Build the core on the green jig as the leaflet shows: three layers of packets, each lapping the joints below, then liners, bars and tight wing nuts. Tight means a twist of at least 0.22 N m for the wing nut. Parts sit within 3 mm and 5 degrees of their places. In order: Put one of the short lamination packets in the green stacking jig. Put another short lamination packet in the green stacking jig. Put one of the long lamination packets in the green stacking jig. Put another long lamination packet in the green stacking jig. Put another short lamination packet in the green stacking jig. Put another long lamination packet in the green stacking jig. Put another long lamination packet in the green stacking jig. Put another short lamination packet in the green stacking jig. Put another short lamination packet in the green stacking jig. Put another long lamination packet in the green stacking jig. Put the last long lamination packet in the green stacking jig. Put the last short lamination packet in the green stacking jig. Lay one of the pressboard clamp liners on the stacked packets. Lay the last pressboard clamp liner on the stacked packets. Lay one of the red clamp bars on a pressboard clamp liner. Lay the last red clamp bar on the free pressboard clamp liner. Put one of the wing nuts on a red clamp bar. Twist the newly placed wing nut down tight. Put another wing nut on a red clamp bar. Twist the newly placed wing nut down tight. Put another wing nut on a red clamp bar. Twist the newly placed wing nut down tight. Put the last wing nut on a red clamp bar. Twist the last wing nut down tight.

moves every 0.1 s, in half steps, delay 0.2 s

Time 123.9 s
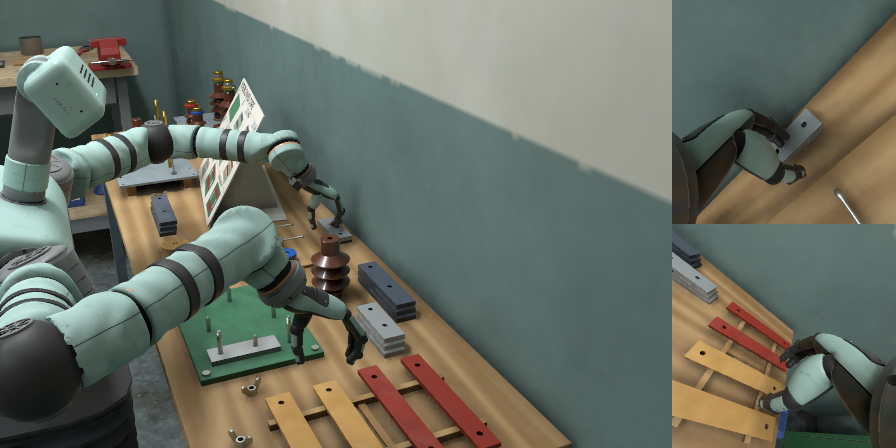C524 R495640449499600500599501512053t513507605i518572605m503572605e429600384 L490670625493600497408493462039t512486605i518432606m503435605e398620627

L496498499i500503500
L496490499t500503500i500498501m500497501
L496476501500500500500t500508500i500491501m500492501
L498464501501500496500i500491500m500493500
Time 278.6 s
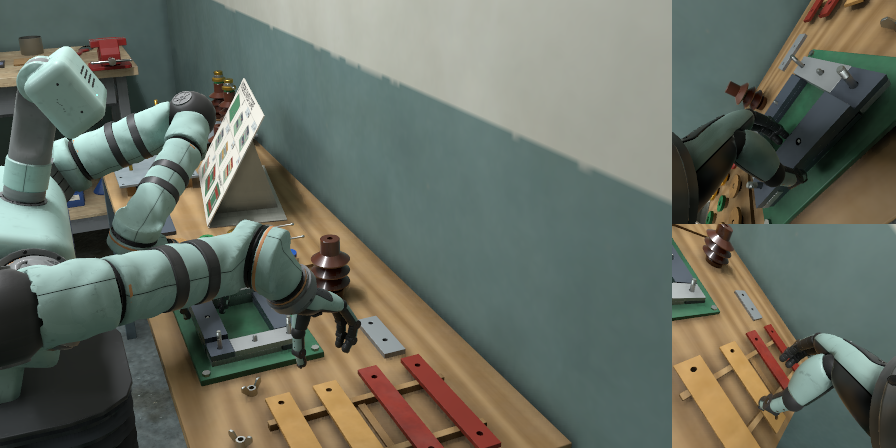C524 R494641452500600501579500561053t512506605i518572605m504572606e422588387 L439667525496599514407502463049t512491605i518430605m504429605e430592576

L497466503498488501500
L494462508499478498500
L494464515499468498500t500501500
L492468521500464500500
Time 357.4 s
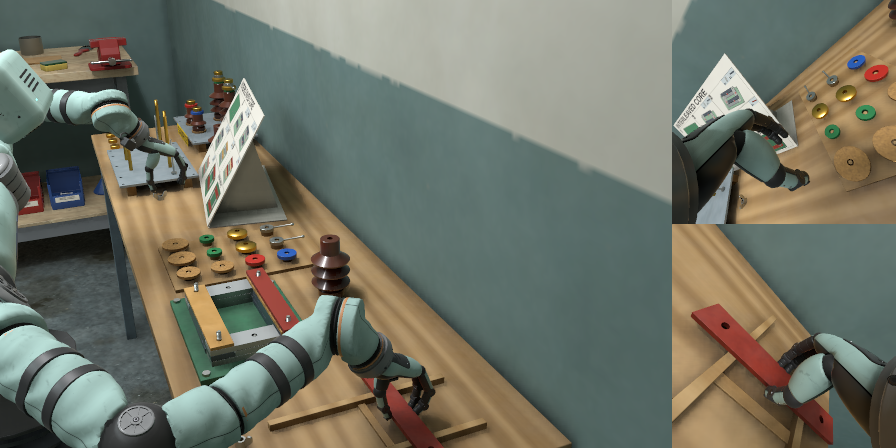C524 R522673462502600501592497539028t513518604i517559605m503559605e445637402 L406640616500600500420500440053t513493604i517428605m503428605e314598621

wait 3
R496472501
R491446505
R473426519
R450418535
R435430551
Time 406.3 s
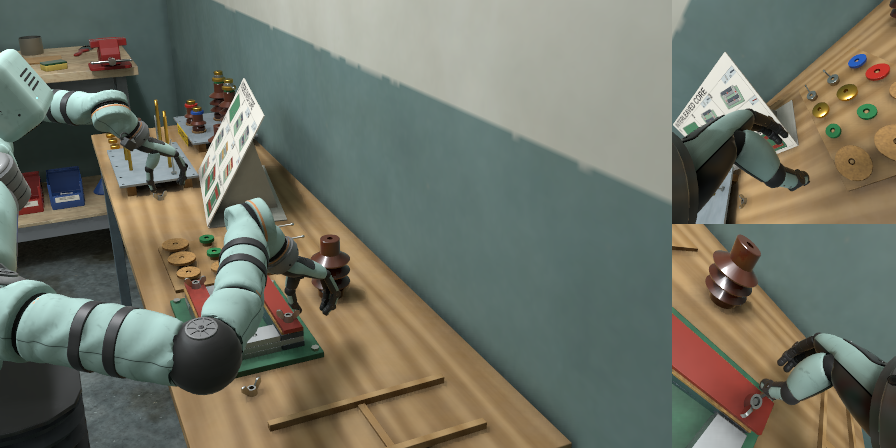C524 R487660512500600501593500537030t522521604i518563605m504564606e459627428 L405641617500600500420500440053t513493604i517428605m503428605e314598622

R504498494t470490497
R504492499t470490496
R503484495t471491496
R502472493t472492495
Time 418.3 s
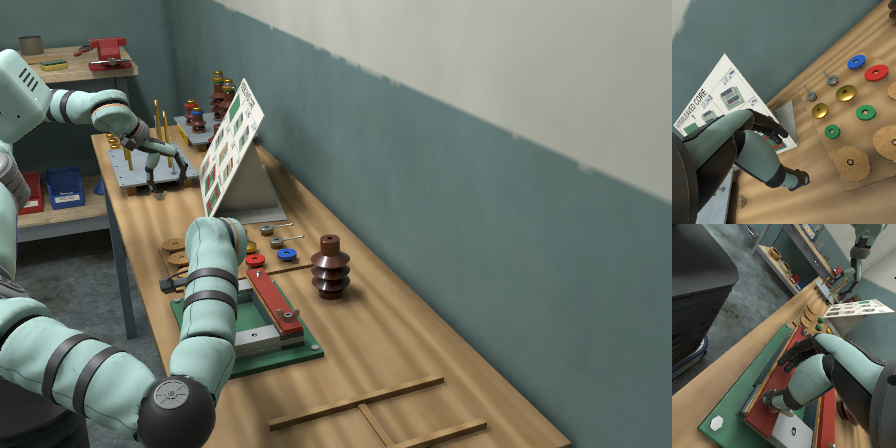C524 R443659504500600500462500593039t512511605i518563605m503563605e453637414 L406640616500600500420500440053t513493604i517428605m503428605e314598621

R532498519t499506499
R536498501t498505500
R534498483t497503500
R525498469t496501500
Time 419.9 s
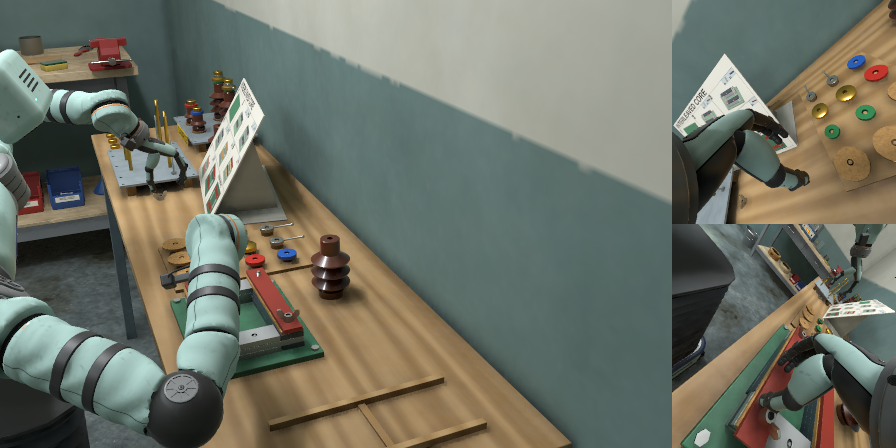C524 R444659508500600500462500593042t515508605i518563605m503563605e454638419 L406640616500600500420500440053t513493604i517428605m503428605e314598621

R534498483t495506499
R525498469
R512500458t494499500
R493500460t495496501
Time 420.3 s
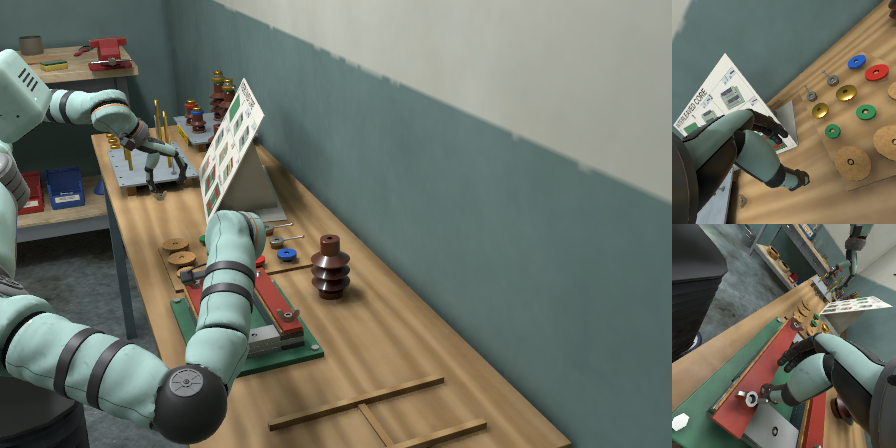C524 R451659509500600500462500593031t518519604i518563605m503563605e454638420 L405641616500600500420500440053t513493604i517428605m503428605e314598621

R476498466t497494501
R465498478t499493501
R459498497t502493501
R463498514t504495501
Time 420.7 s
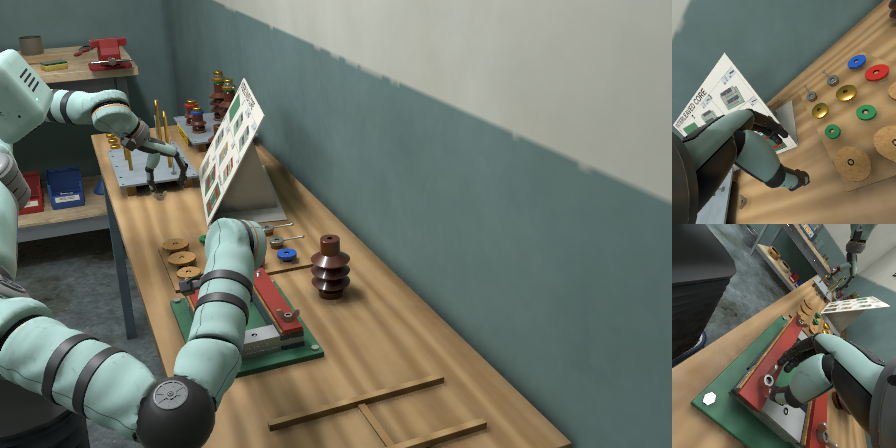C524 R450659502500600500462500593031t509520604i518563605m503563605e452636412 L406641616500600500420500440053t513493604i517428605m503428605e314598621

R473498528t506498501
R488498535t507502500
R504496539t506505500
R521496531t503507499
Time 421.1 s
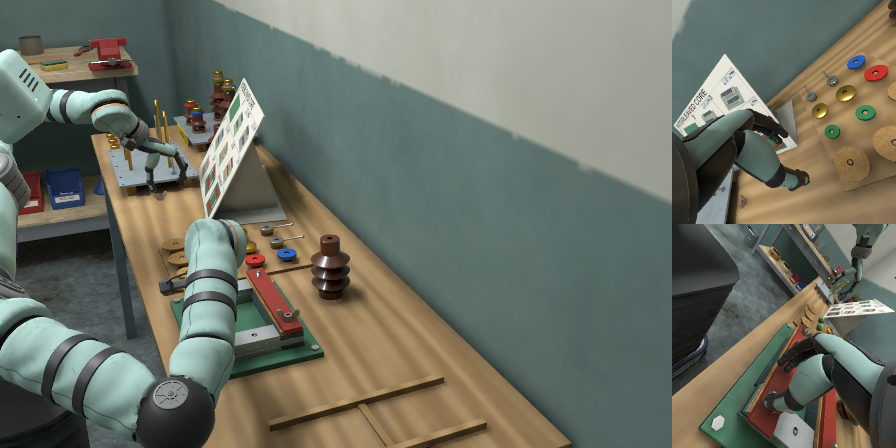C524 R443659504500600500462500593042t509509605i518563605m503563605e452637414 L406640616500600500420500440053t513493604i517428605m503428605e314598621

R533498517t500508499e506512523
R537498498t498508499
R534498483t496506500
R524500469t494502500
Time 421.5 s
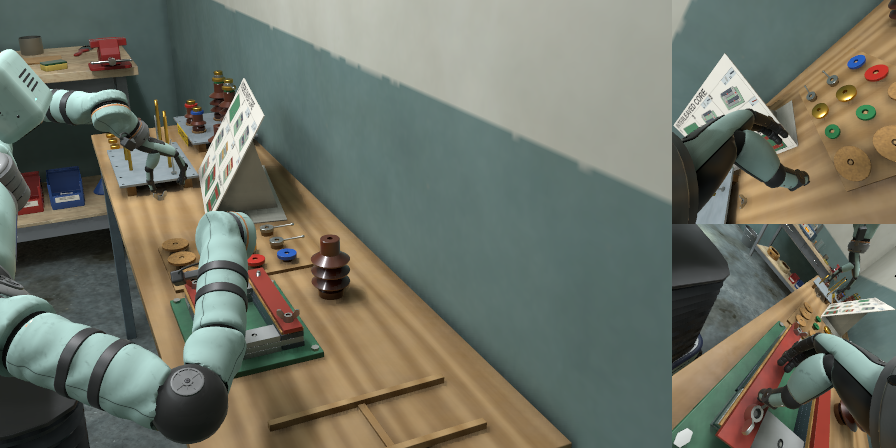C524 R447659510500600500462500593038t518513604i518563605m503563605e455638421 L406640616500600500420500440053t513493604i517428605m503428605e314598621

R510500459t494499500
R493498458t495496500
R476498466t497494501
R464498480t499493501
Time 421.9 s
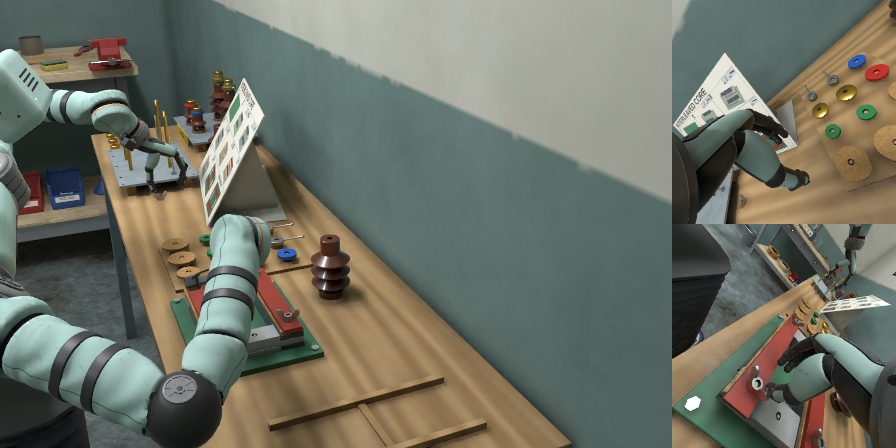C524 R452659505500600500462500593028t513522604i518563605m503563605e453637416 L406641616500600500420500440053t513493604i517428605m503428605e314598621

R459498497t502493501
R463498514t504495501
R474498530t506498501
R489498537t506502500
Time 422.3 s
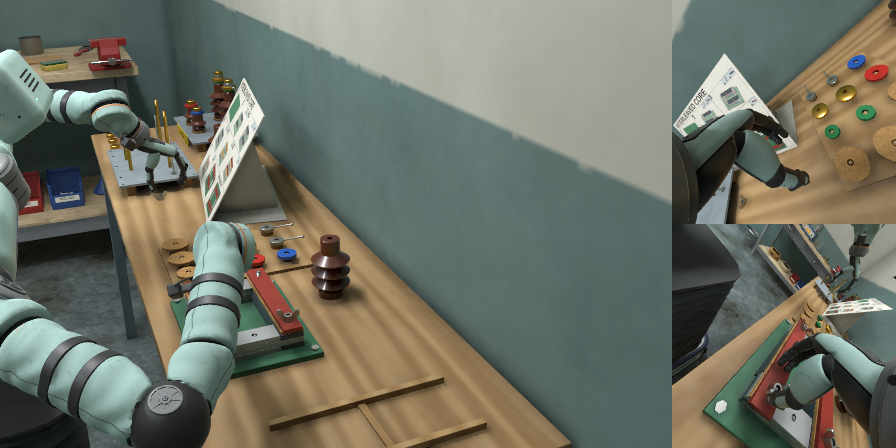C524 R446660501501600500462500593037t507514604i518563605m503563605e451637411 L406640616500600500420500440053t513493604i517428605m503428605e314598621

R506498538t505505500
R522498529t503507499
R533498517t501508499
R535498499t498508499
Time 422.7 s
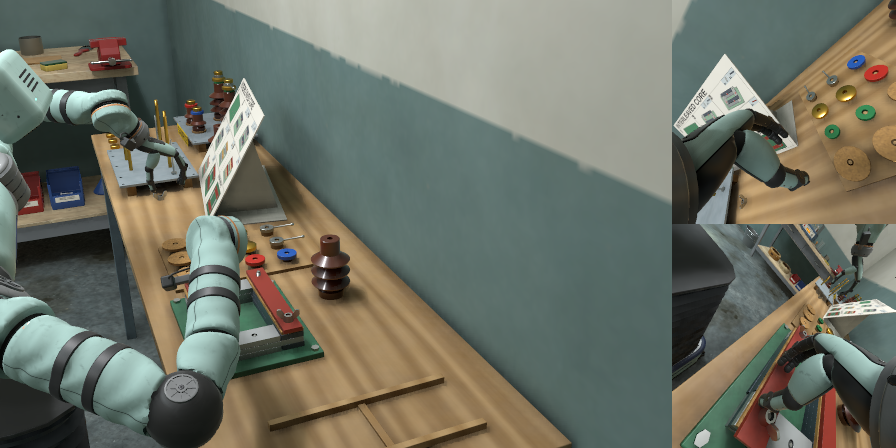C524 R444660508500600499462500593042t514509605i518563605m503563605e454638418 L406640616500600500420500440053t513493604i517428605m503428605e314598621

R534498481t496505500
R525498469t494502500
R510498459t494499500
R494500462t495496501e484504470
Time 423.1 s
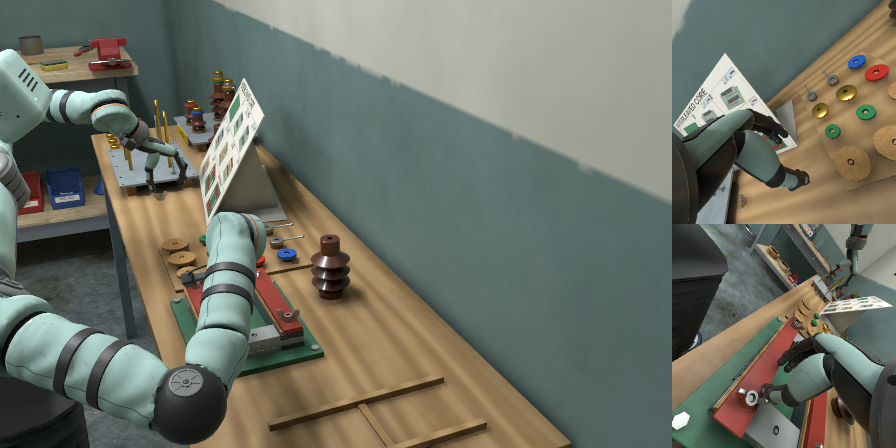C524 R451660509500600500462500593031t518519604i518563605m503563605e454637419 L405641616500600500420500440053t513493604i517428605m503428605e314598621

R482500472t497494501e487506479
R479498482t499493501
R482498491t501493501
R486498496t503494501
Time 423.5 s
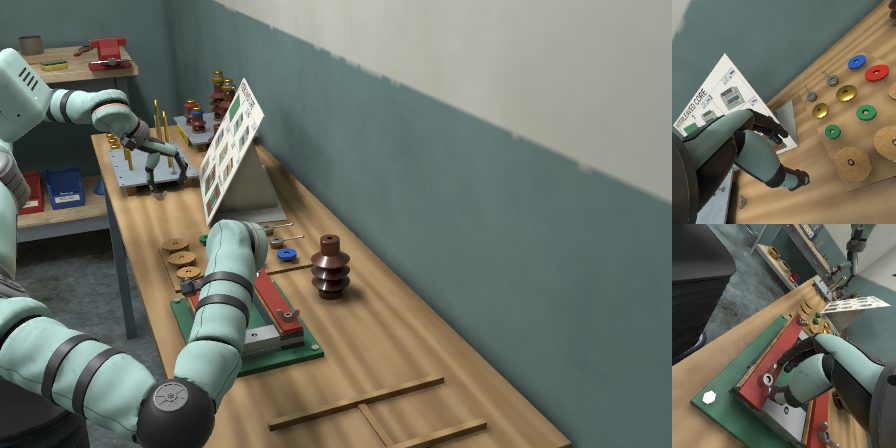C524 R451660502500600500462500593031t510520604i518563605m503563605e451637413 L406640616500600500420500440053t513493604i517428605m503428605e314598621

Rt504496500
Rt505498500
Rt506499500
Rt506500500
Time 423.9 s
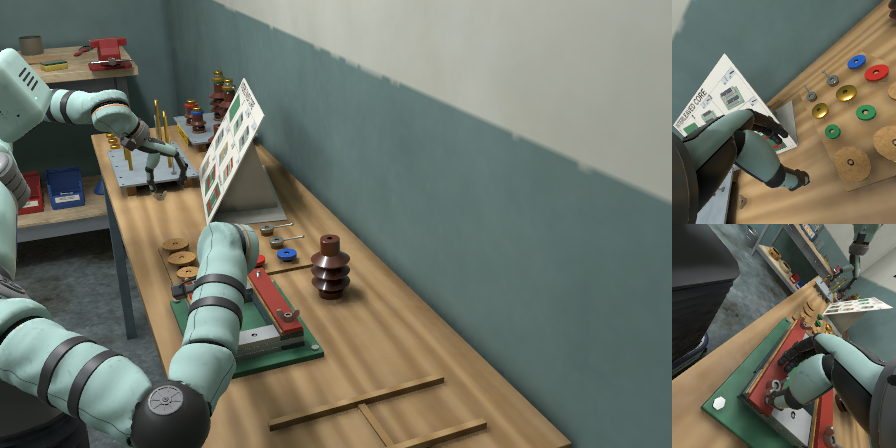C524 R448660501500600500462500592038t509513605i518563605m503563605e451637411 L406641616500600500420500440053t513493604i517428605m503428605e314598621

Rt505501500
Rt505502500
Rt504503500
hold
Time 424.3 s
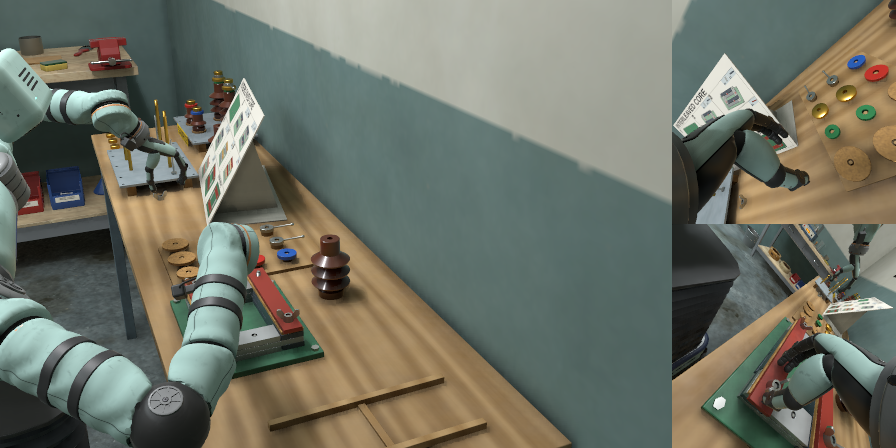C524 R448660501500600500462500592039t512512604i518563605m503563605e451637411 L406641616500600500420500440053t513493604i517428605m503428605e314598621

Rt503503500
R494496500t503503500
R482496504t502503500
R475496508t502504500
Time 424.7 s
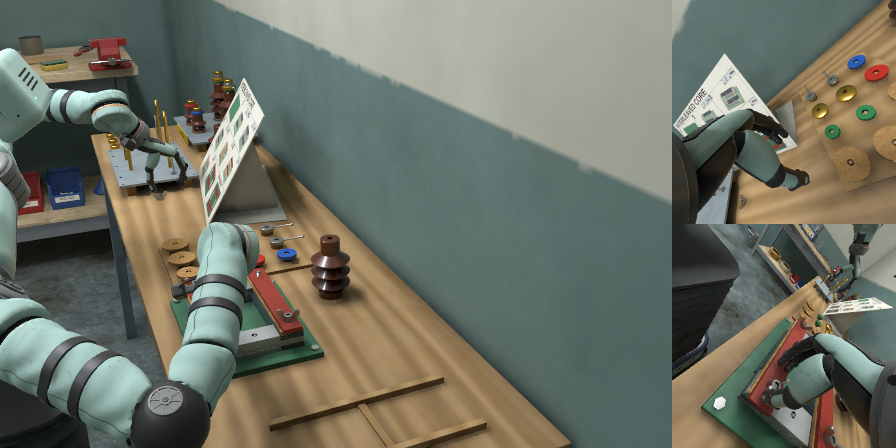C524 R448660501500600500462500592037t513513605i518563605m503563605e451637411 L406641616500600500420500440053t513493604i517428605m503428605e314598621

R478496516
R484496522t502505500
R491496524
R499496521
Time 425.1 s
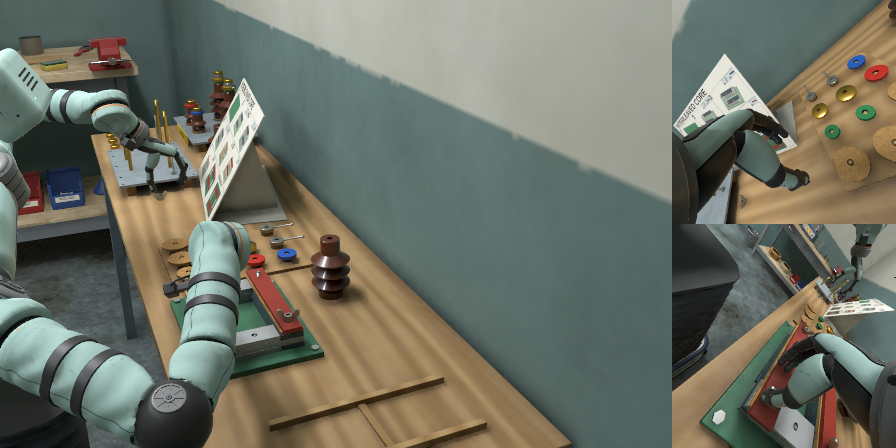C524 R444660503500600500462500593038t514513605i518563605m503563605e452637413 L406640616500600500420500440053t513493604i517428605m503428605e314598621

R504496520t499508499
R507498516
R509498514t496511498
R510496511t494513498
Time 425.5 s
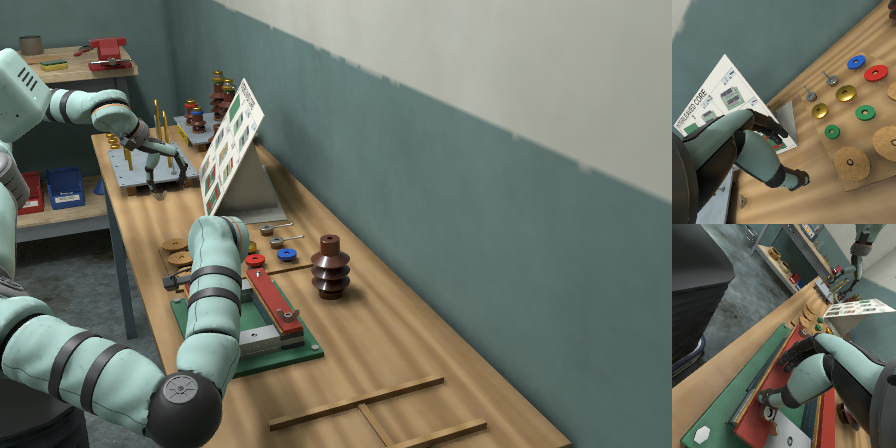C524 R444660507500600500462500593041t518510605i518563605m503563605e454638418 L406640616500600500420500440053t513493604i517428605m503428605e314598621

R512496511t492514498
R512496511t491515498
R511496509
R513496506t488516498
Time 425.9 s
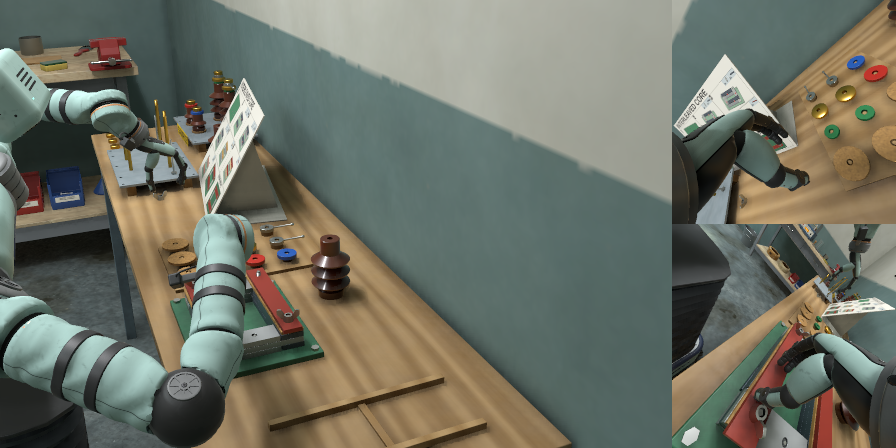C524 R446660509500600500462500593041t522510604i518563605m503563605e454638420 L406640616500600500420500440053t513493604i517428605m503428605e314598621

R513496506t486516498
R513496506t483516498
R511498507500498500500t481516497
R511498507t480516497
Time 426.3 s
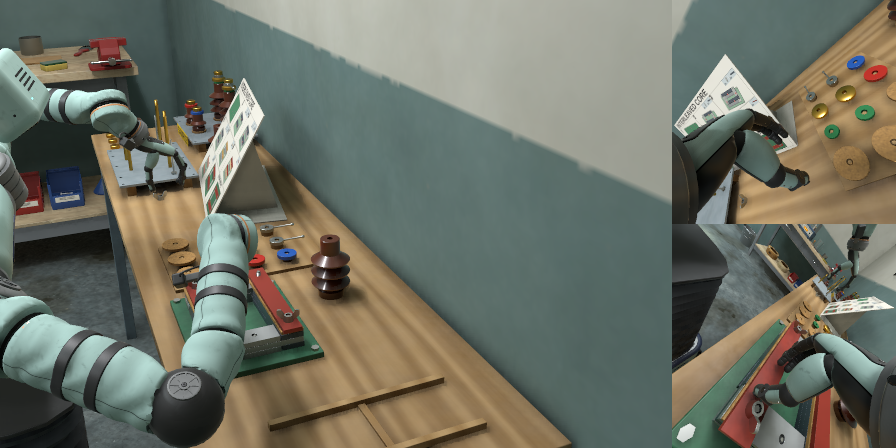C524 R447660509500600500463500593038t525512604i518563605m503563605e454638420 L405640616500600500420500440053t513493604i517428605m503428605e314598622

R513496506t478516497
Rt477516496
R511498509t476515496
Rt475514496
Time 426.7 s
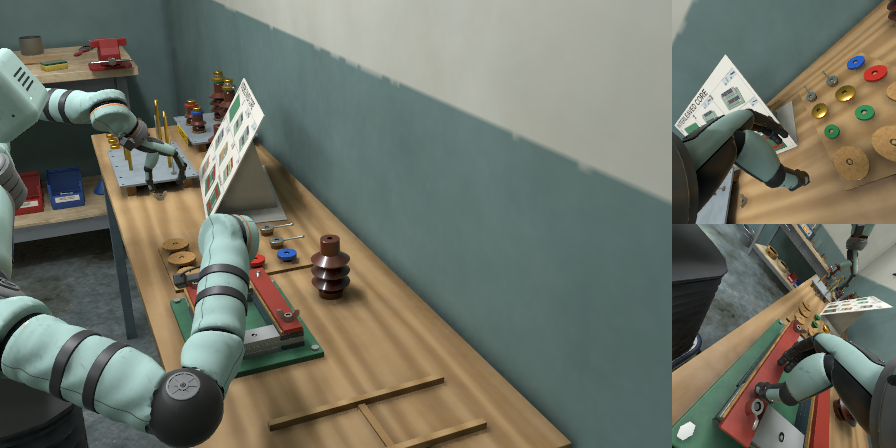C524 R447660509500600500463500593036t525515604i518563605m503563605e454638420 L405640616500600500420500440053t513493604i517428605m503428605e314597622

hold
Rt475514495
Rt474513495
R504496505t474513495
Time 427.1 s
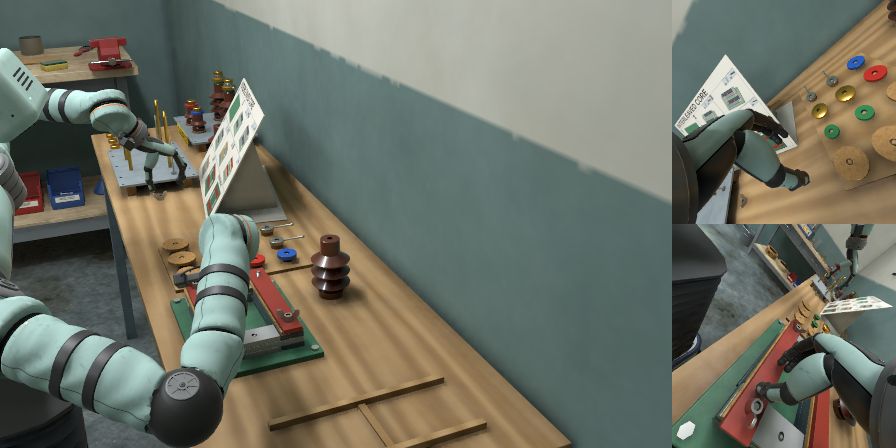C524 R447660509500600500463500593035t524516604i518563605m503563605e454638420 L405640616500600500420500440053t513493604i517428605m503428605e314597622

R497496503t473513495
R497490503t474513494
R497480503t476513494
R499468503t477512494
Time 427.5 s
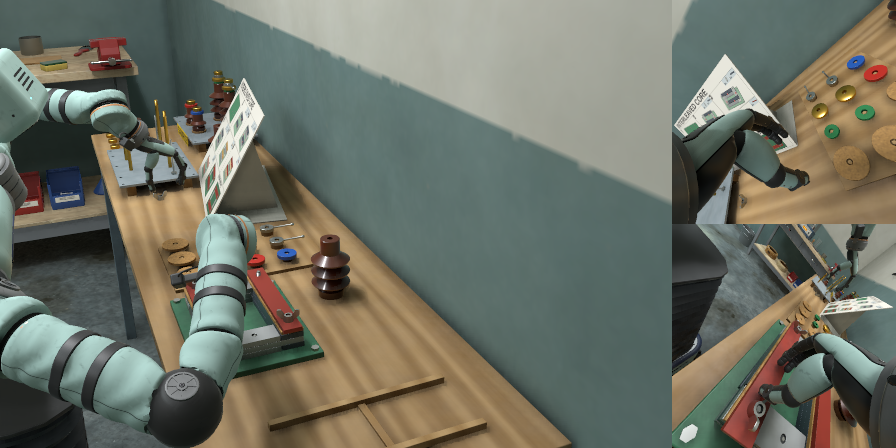C524 R446660509500600500464500593034t518516604i518563605m503563605e454638419 L405640616500600500420500440053t513493604i517428605m503428605e314597622

R501460502t478508495
R498470501t497497500
Rt511490504
Rt514489505
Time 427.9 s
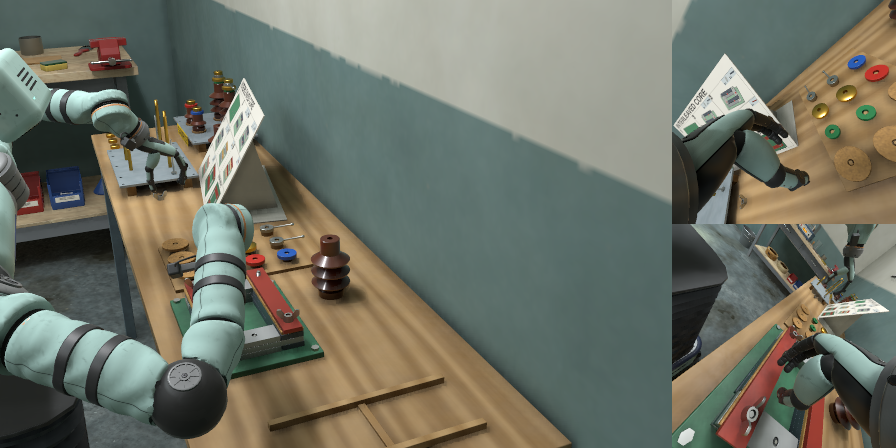C524 R446654509500600500463500593024t496527600i518563605m503563605e455634420 L406641616500600500420500440053t513493604i517428605m503428605e314598622

Rt512492503
Rt508496501i500501500m500501500 Lt500498500i500502500m500502500
R505492488500506500500t505492500i500506500m500507500 L496498508500492500500t500495500i500505500m500505500
R509486476500514500500t502491500i500509500m500509500 L492500520500484500500
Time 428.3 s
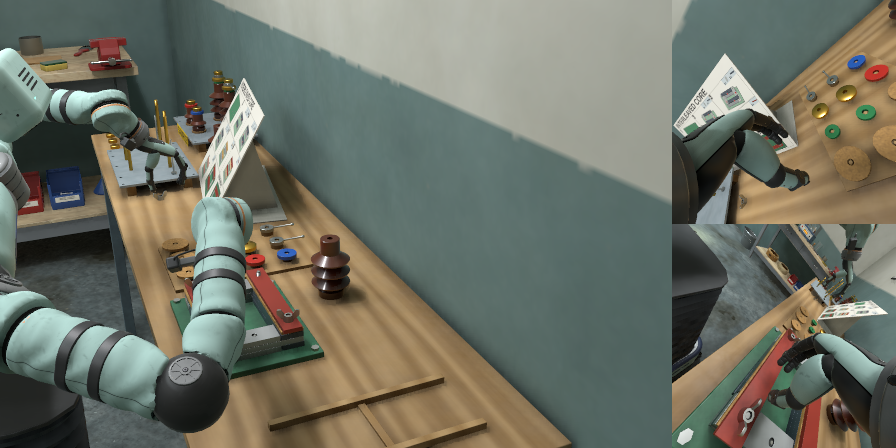C524 R445653509500600500462500593034t508517604i518563605m503563605e455633420 L406640616500600500420500440053t513493604i517428605m503428605e314598621

R516484459500522500500 L487502532500474500500t500495500i500505500m500505500
R522484444500530500500e474484439 L484504541500466500500t500496500i500505500m500505500
R524486439500536500500e466482435 L483504544500464500500t500496500
R526488439500536500500 L483504545502462499500t500496500m500502500
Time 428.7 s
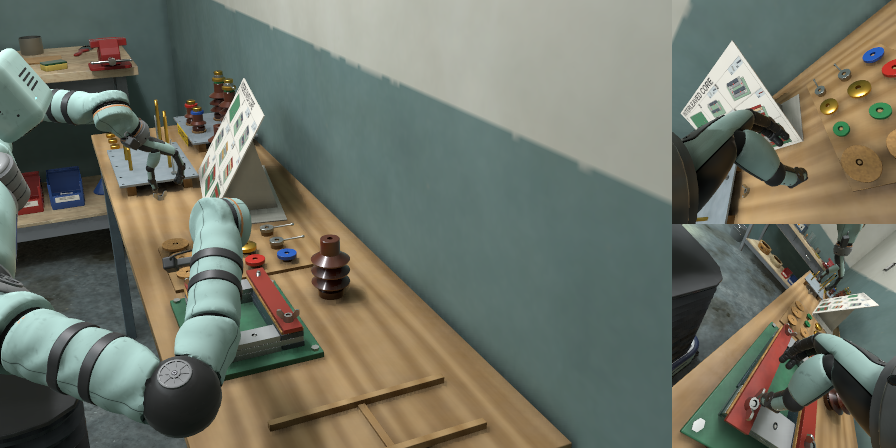C524 R448651504500600500472500596050t513508604i518571605m503571605e453630414 L404641621500600500427500431044t513489604i517433605m503433605e313598621

R526486439500536500500 L482504548502462499500t499500500m500501500
R526486437498536501500 L482504548501462502500t500496500i500503500m500502500
R526486439498534501500 L482504548501462502500t500499500i500501500m500501500
R526488439500534500500 L484504547502462499500t500499500
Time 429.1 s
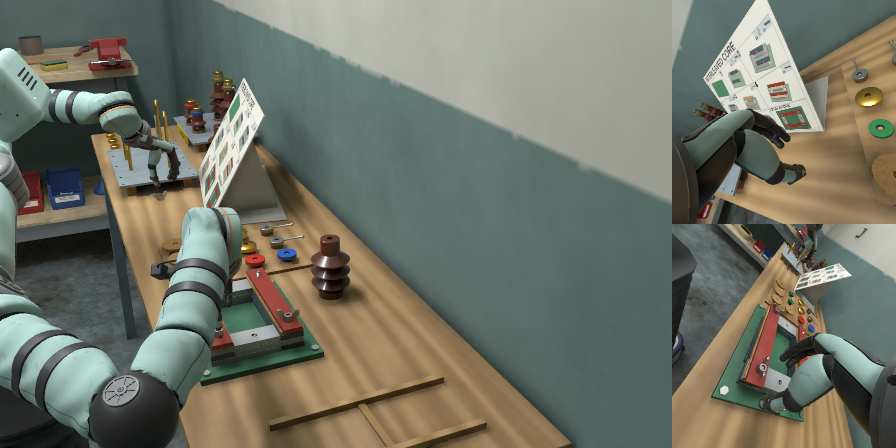C524 R454649491500600501499499600053t512507604i518572605m503572605e444625398 L401643631500600500450500414036t513485605i517436605m503437605e313597621

R526488437500536500500 L483504545502462499500m500499500
R524486438500536500500 L483504545502462499500
R522486438498536501500 L482504548502462499500
R523488440498534501500e411344512 L482506548500462500500
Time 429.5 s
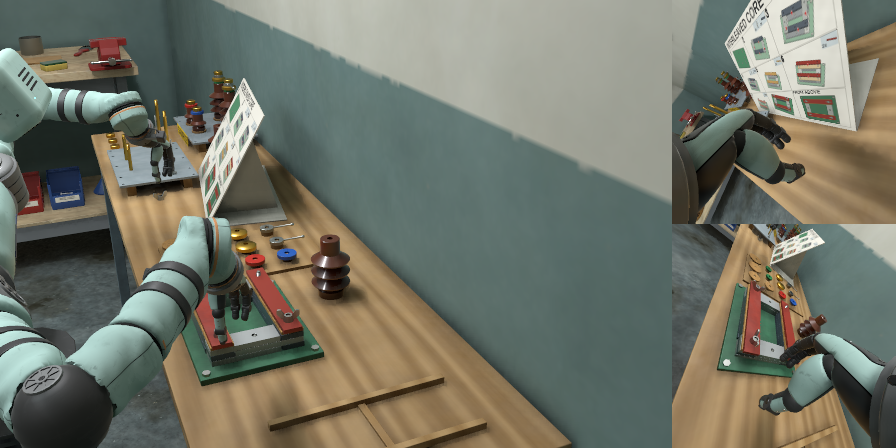C524 R460646477499600501526499597053t512507604i518572605m503572605e431612386 L397644642500600500477500403034t513484605i517438605m503438605e316597622

R524486439497534499500 L482506548500462500500
R529482436499538498500 L482506548501462502500
R527484434499538498500 L485504545503462501500
R525486435499536498500 L485502545503462501500
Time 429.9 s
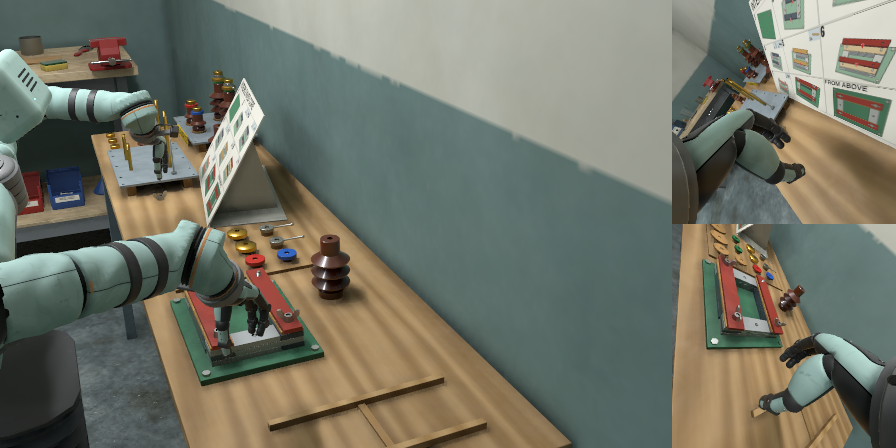C524 R466644464499600500551500586053t512507604i518572605m503572605e413584386 L393646653501600499506499400035t513484605i517438605m503437605e319597623

R521488443500532500500 L483504545502462499500
R518490452498526501500 L481506546502462499500
R514490464497520499500e490492503 L481508546500464500500
R508492474499514498500e495500497 L484508547500464500500
